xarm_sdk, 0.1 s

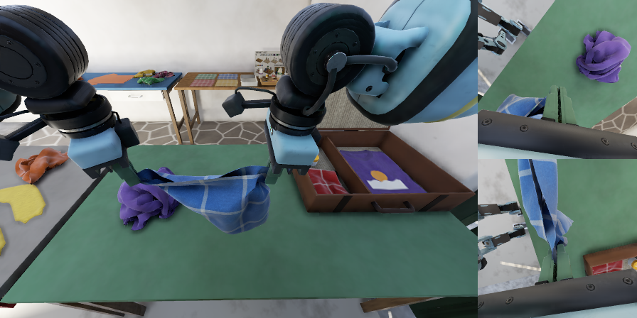R 378 -62 1148, 8 9 -99, 100 1 8, 2. L 377 209 1145, 8 0 -100, 86 51 7, 2. Base. Head 0 41. Camera 166 1 1378, 75 0 -66, 0 -100 0
right.set_servo_cartesian([378.0, -62.1, 1147.6, 175.5, -5.2, 90.8])
right.set_gripper_position(17)
left.set_servo_cartesian([376.7, 209.1, 1144.9, 175.8, 2.3, 120.8])
left.set_gripper_position(15)
base.move(0.0, 0.0, 0.0)
head.move(-0.1, 41.4)

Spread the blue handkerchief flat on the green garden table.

right.set_servo_cartesian([379.8, -62.9, 1146.9, 175.6, -5.2, 90.9])
right.set_gripper_position(9)
left.set_servo_cartesian([378.6, 208.6, 1144.3, 175.8, 2.2, 120.8])
left.set_gripper_position(32)
base.move(-41.7, 18.1, 0.0)
head.move(-0.1, 41.5)
